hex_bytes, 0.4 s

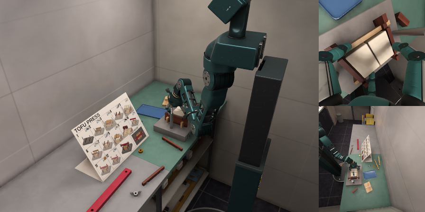R 122 889 1392, 25 89 37, 97 -26 -4, 108, tips 0 -62 151, 55 32 153, -53 31 154. Base. Camera 1001, 0 53 85, 100 1 0

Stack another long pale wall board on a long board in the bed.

8B287665D8008008003E98007F18098008008007E78097F9800800800
